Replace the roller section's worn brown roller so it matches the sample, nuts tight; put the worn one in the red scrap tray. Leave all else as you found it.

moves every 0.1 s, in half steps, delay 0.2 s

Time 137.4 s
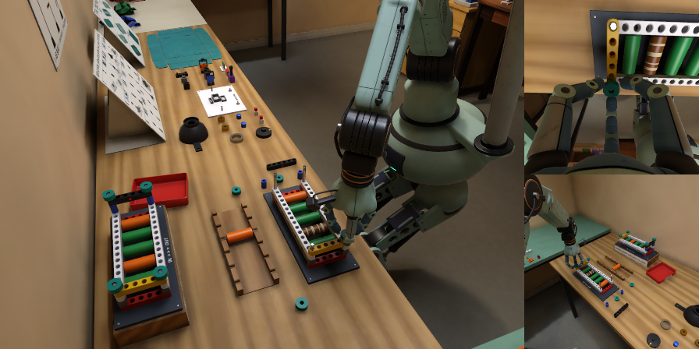C539 R540649385500600500515500599026t500480647i519511647m482511647e571534447

R500500500500474500500t500500499m501499499
R500500500500440500500t500504499i498499499m503498499
R500500500500404500500t500511496i491494495m511495495
R500500500500388500500t500516494i485490491m518492491
R500500500500386500500t500519490i480486486m523489486
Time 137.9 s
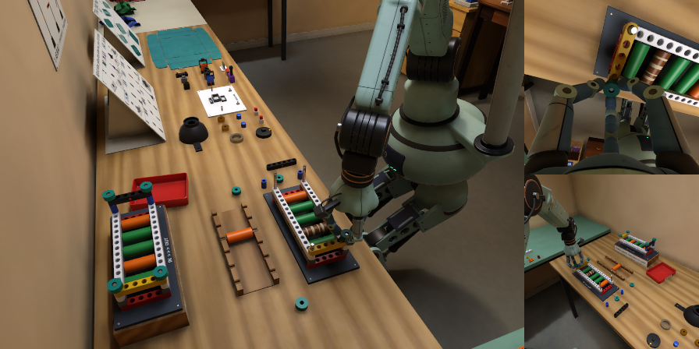C539 R540649385500600500478500598021t500481647i516510648m483508647e571534447

R499500502500384500500t500517491
R499500502500386500500m522490487
R498500499500386500500m522491488
R498498499502386501500
R498498499502386501500
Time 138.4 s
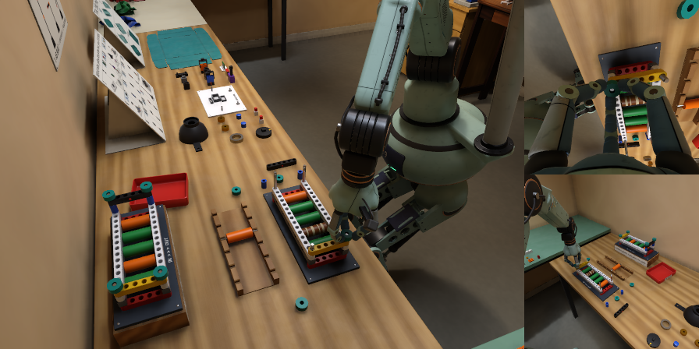C539 R541649385500600500404500527018t500484647i515510647m484507646e571534447

R498500499500386500500
R500500500500386500500
R500498500500386500500i481486488m522492488
R501498498500386500500
R501500498500384500500
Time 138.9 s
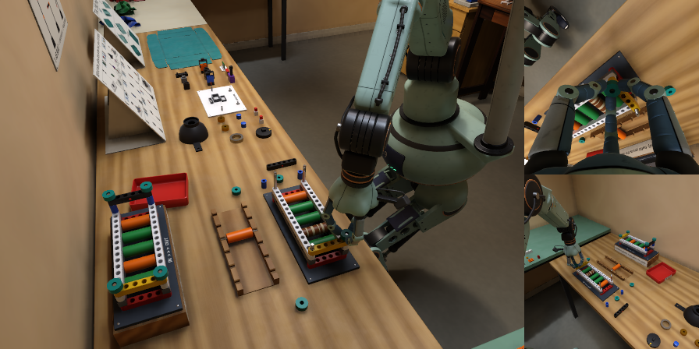C539 R540649386500600500431500428018t500484646i515510646m485508647e571534447

R501500498500386500500
R501500498500386500500
R501500498500388500500i481485487m523492487
R503500499500384500500
R503500499502384501500
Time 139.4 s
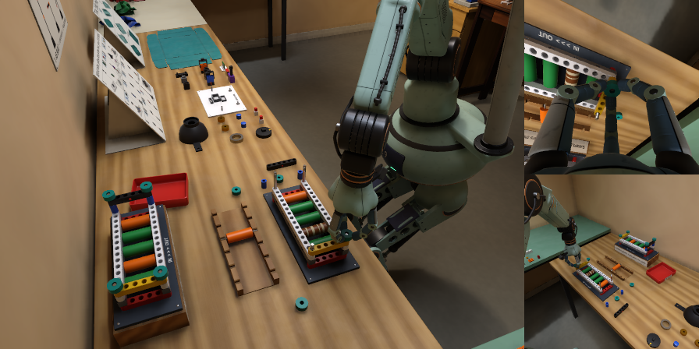C539 R540649385500600500531500405018t500484647i515510647m485508646e570534447

R502500501502384501500
R502500501500386500500
R502498501500386500500
R503498502500388500500
R501500503500386500500
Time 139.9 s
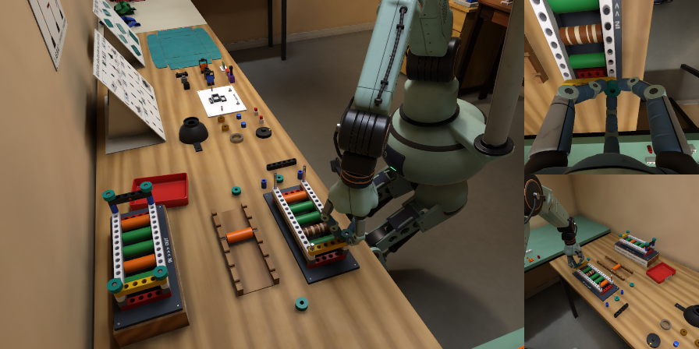C539 R540649385500600500599500484018t500484647i516509647m485509646e570535447

R501500503500386500500
R501500503502394501500
R501500503502432501500
R501500503500476500500
hold
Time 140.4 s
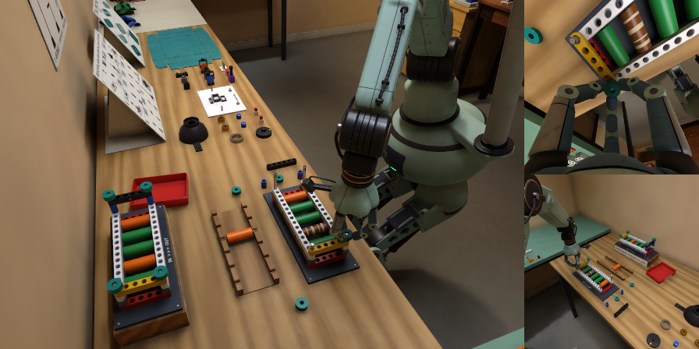C539 R541649385500600501567500575018t500484647i516509647m485509646e571534447

Rt500516492i479486487m522492488
Rt500512495i484490491m517494492
Rt500504498i494496497m506498497
R498500503501506498500t500499500i501500500m499500500
R499500502501516498500t500497500i503501500m497502500
R499500502500530500500t500495500i504502500m496502500
R501500503500562500500t500493499i506504499m494504499
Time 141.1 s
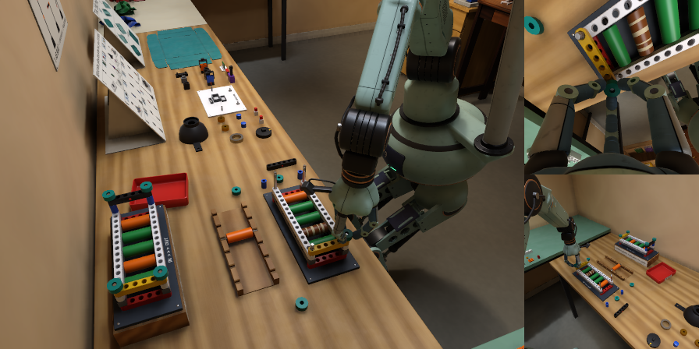C539 R541649385500600500564500577020t500482647i517509647m484509647e571534447

R501500503500594500500i504503500m495503500
R500500500500608500500t500497500i502502500m497502500
R500500500500612500500
R500500500500610500500
R500500500500612500500
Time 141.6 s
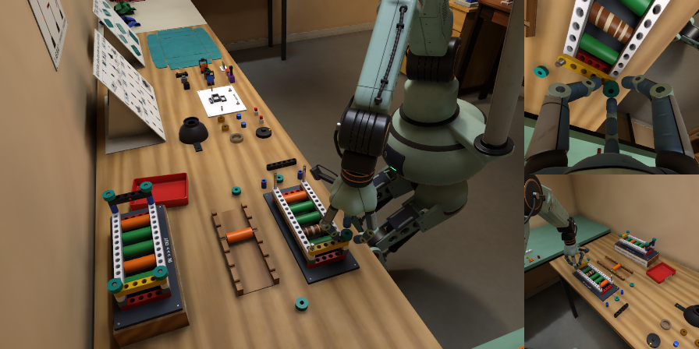C539 R540649385500600500598500522034t500475646i522513646m478513646e571534447

R501500498500610500500
R501500498500612500500
R500500500501610498500
R500500500501610498500
R500500500500610500500
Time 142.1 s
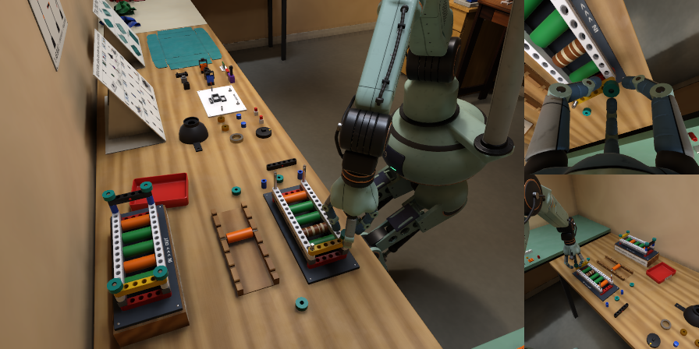C539 R541649385500600500568500427034t500475647i522513647m478513646e571534447

R500500500500610500500
R500500500500610500500
R500500500500610500500
R500500500500610500500
R500500500500602500500
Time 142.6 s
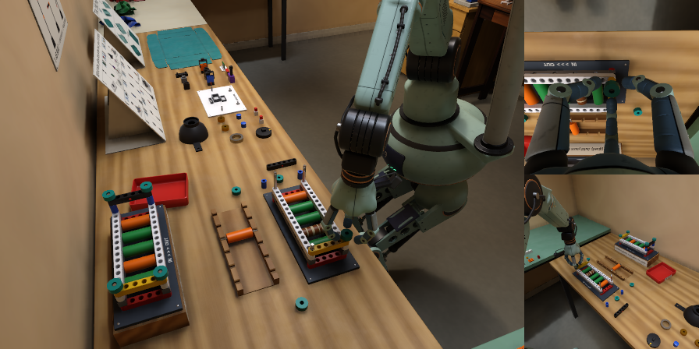C539 R541648385500600501471501404034t500475647i522513647m478513647e571534447

R500502500499564502500
R500500500499522502500
hold
hold
R500500500500498500500t500506500i496498500m504498500
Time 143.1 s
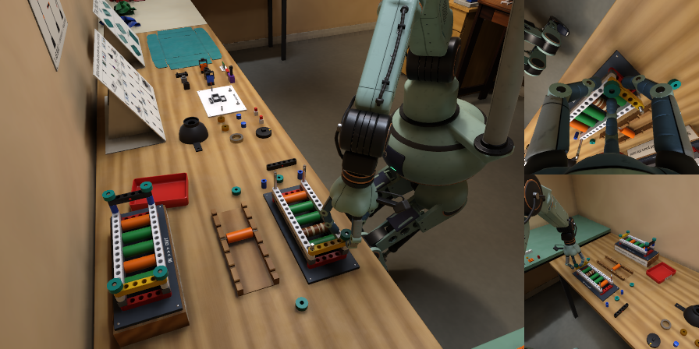C539 R541649385500600501416500446034t500475647i522513647m478513646e571534447

R500500500500496500500
R500500500500494500500t500506500i496497500m504497500
R500500500500490500500t500506500i496497500m504497500
R500500500500484500500t500505500i496497500m504497500
R500500500500474500500t500500499i495498500m504498500
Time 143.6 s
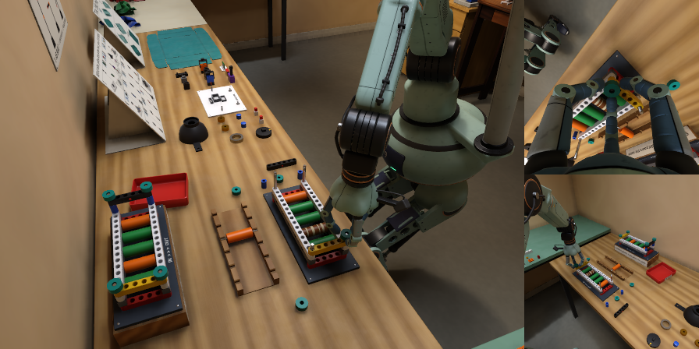C539 R541648385500600501417500444026t500480647i519511647m481511647e571534447

R498500499500442500500t500503499i499499500m502499500
R497502501500408500500t500509496i492495495m509495495
R497502501501392498500t500516493i485491491m517492491
R498500499500390500500t500519490i480488487m521490487
R499500497500390500500t500518491m520490488
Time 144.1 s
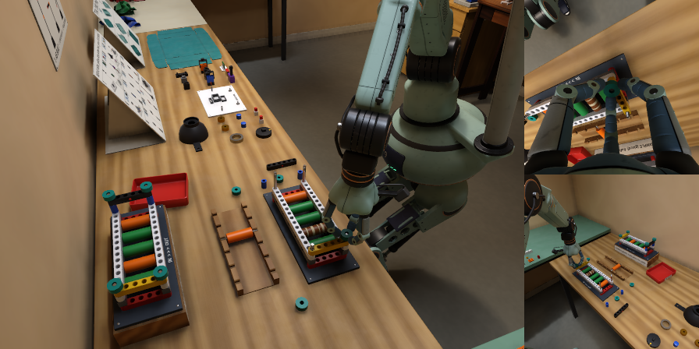C539 R541649385500600500450500413021t500482647i516509647m483508647e571534447

R499500497500392500500
R501498498500390500500
R501498498500390500500i482487489m520492489
R501500498500392500500
R501498498500390500500
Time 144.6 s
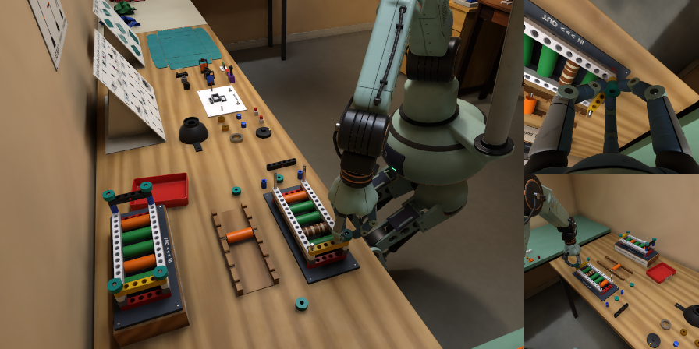C539 R540649385500600501550500413018t500483646i515510646m484507646e570534447

R501498498500388500500i482486488m521493489
R503498499500392500500
R503498499500390500500
R503498499500390500500
R502496501500390500500m519490489
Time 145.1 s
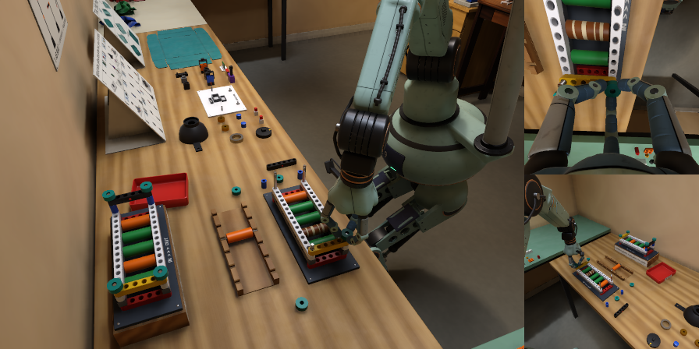C539 R540648385500600501600500498018t500483646i516509646m485508646e570535447

R502496501500398500500i479490488m518488489
R502498501500436500500
Rt500516492i478492488m517487489
Rt500514493i481493490m514488491
R500500500500500500500t500512495i483495492m512489493
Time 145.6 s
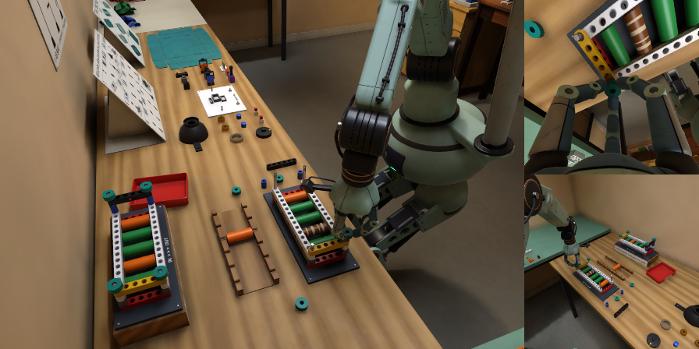C539 R541648385500600501564499577018t500484646i517506646m487511646e571534447

Ri484495492m511490493
R500498500
R500488500
R500474500t500513494i486492492m514492492
R503468499500504500500
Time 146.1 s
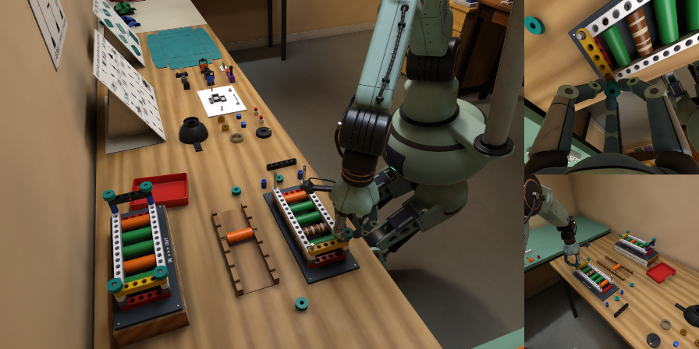C539 R540648385500600501563499578019t500483647i515509646m484508646e571534447

R503472495500512500500i487490492m516493491
R510488483500530500500
R517504470500550500500
R520522461500566500500t500514493i485489491m516492491
R523536456500576500500t500515492i483488490m518491490
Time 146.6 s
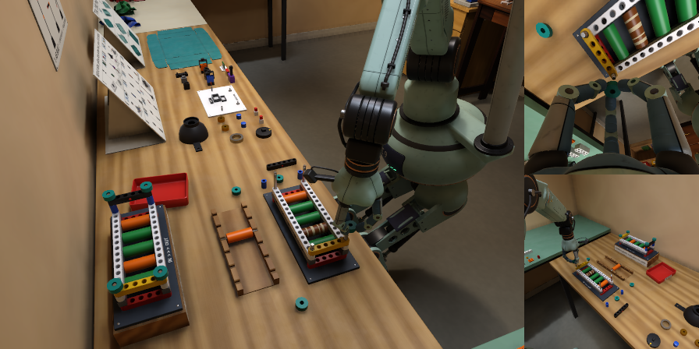C539 R542641383500600501571500570019t500483647i515510646m484508646e573532449

R526548455498578499500t500517491i481487488m520490488
R524554458498576499500m520490489
R521562464500568500500t500516492
R517564470500554500500
R511560481498534499500
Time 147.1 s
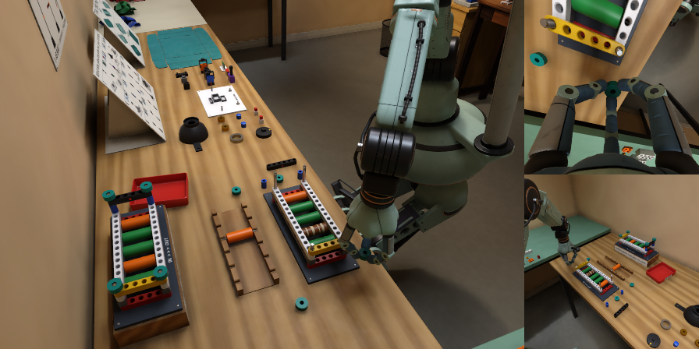C539 R548652372500600501600500509018t500484646i516509646m485509646e573541438

R507550492497514501500
R501532498499504502500
R500516500
R500508500
Ri480489488m519488489
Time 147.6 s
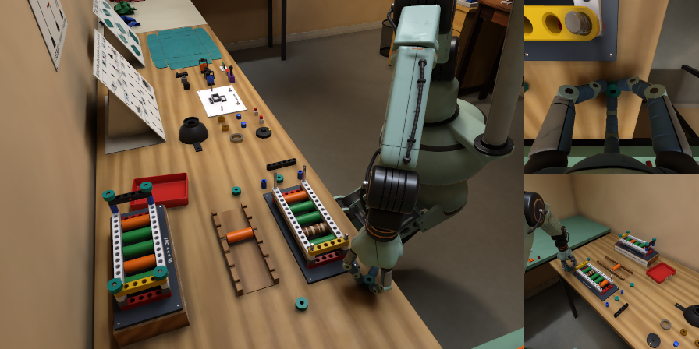C539 R550666367500600501598500482018t500484646i516508646m485509646e572549431

hold
hold
Rt500508496i489494495m510494495
R500500500t500501500i500499500m501500500
R500498500t500498500i502501500m498501500
R500496500t500496500i503502500m497502500
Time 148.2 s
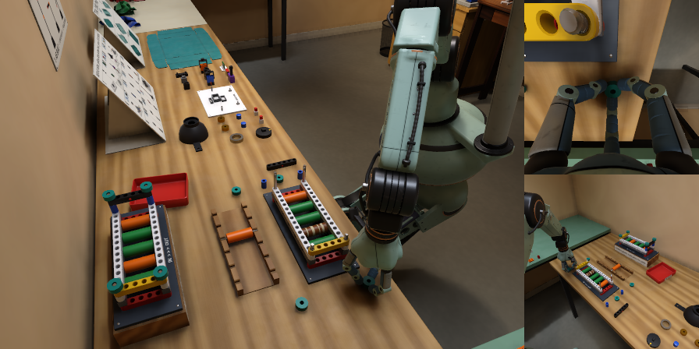C539 R550666367500600500598500481019t500484647i517508646m485510646e572550431

Rt500490500i507504500m492504500
Rt500490500i507505500m492504500
Rt500493500i504503500m495502500
Rt500498500
R500498500t500501500i499500500
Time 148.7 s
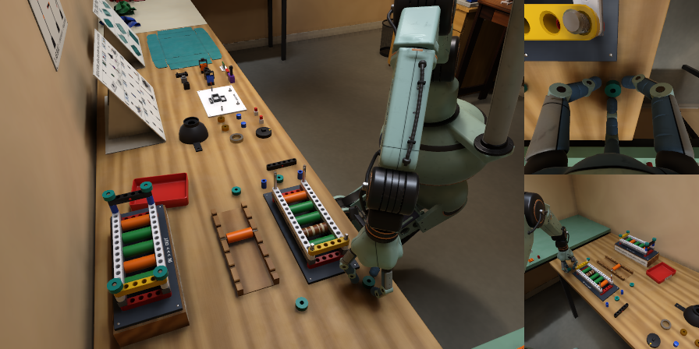C539 R550666367500600501598500482037t500473647i524513646m477514646e572549431

R500484500
R499466502500504500500
R492450507500516500500
R480442514500530500500
R467442522500552500500
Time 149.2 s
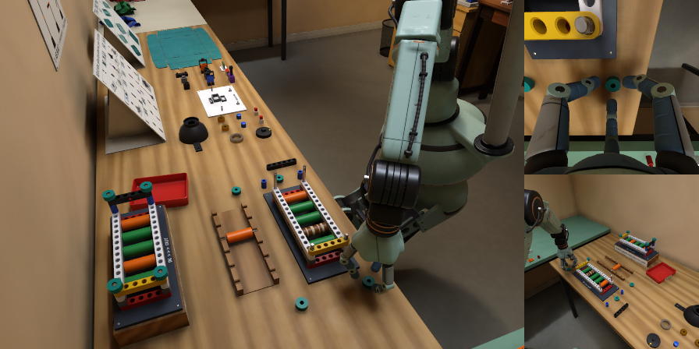C539 R550661368500600500598500479038t500473647i523513646m477514646e572547432

R455448530501570498500
R451458534501576498500
R449464533500580500500
R454476532500574500500
R461490528500564500500
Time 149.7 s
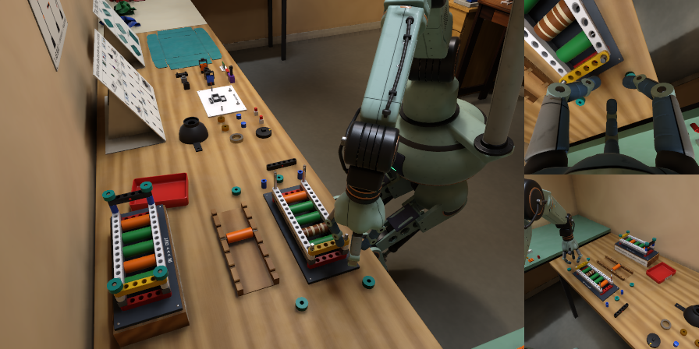C539 R539647375500600500570500429037t500473647i523513646m477514646e571540441

R471504518502544501500
R485512510502524501500
R494510503500512500500
hold
hold
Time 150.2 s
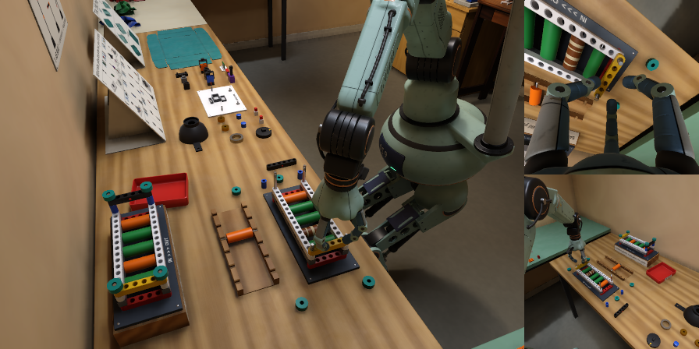C539 R532646380500600500533500406037t500473647i523513646m477514646e567539444

hold
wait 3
R500512500
R500524500
R500530500
R499528502
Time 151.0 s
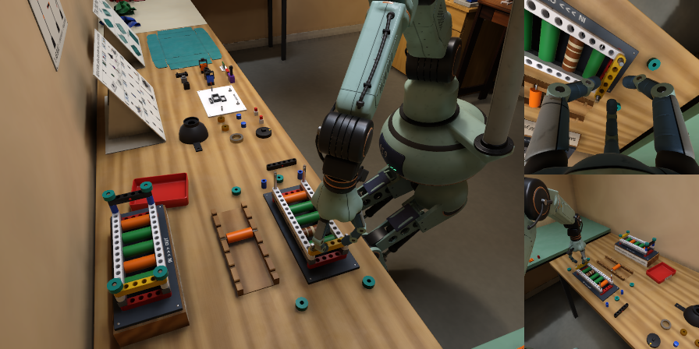C539 R532648380500600500532500405037t500473647i523513646m477514646e567539444

R499518506
R497510510
R496504511
R496502511
R498500508
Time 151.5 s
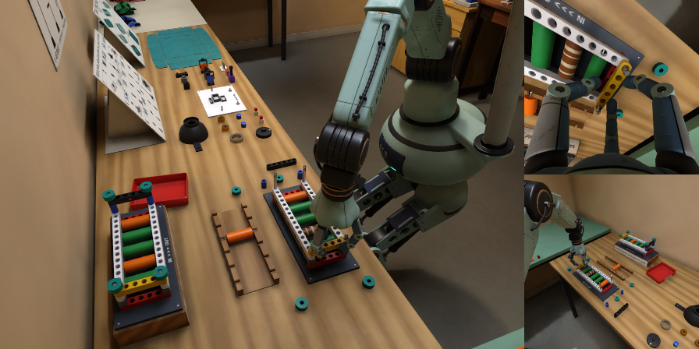C539 R531653382500600500532500405037t500473647i523513646m477514646e566541443

Rm500497500
Ri500497500m501496500
Ri500496500
Rt500509500m501495500
Rt500510500i499496500
Rt500511499
Rt500512497
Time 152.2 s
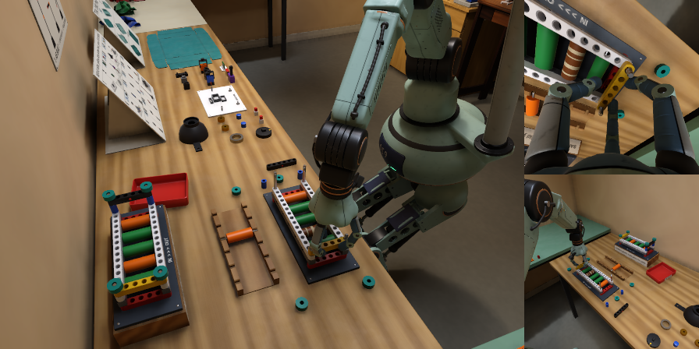C539 R531653383500600500533500405036t500477647i523516647m477516647e565541444

Rt500513496
Rt500513496
Rt500512496
hold
hold
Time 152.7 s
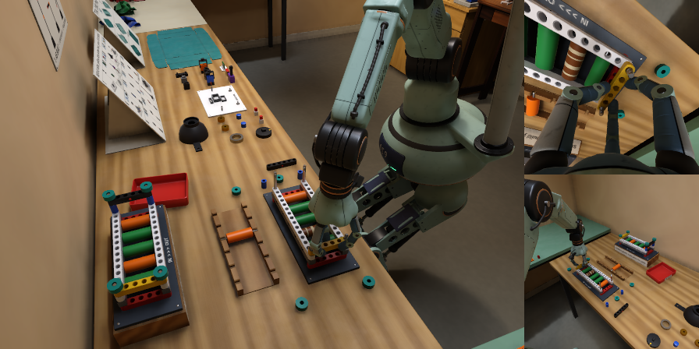C539 R531653383500600500533500405028t500490646i523517647m477517647e565541444

hold
R500488500
R500474500
R500464500
R500462500
R500460500
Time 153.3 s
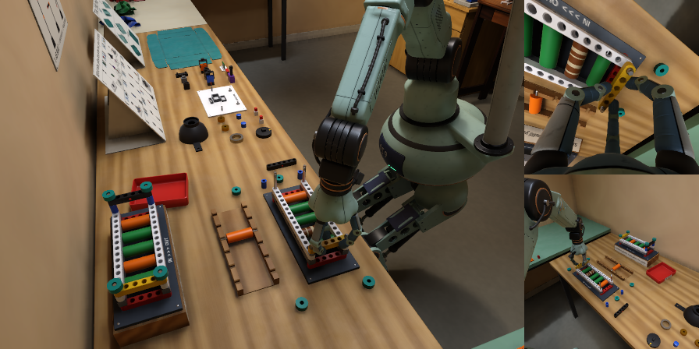C539 R531651383500600500533500405028t500491646i523518648m477518648e566539445

R502462497
R504474484
R508490466
R514514443
R519536426
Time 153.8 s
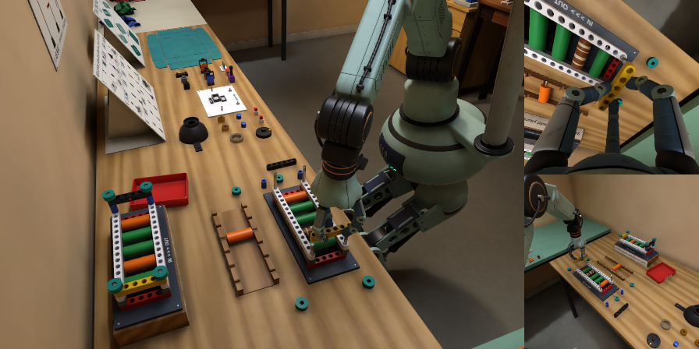C539 R531641382500600500533500405028t500491646i523518648m477518648e568536447

R522550421
R520558424
R516566435
R514572448
R508566470
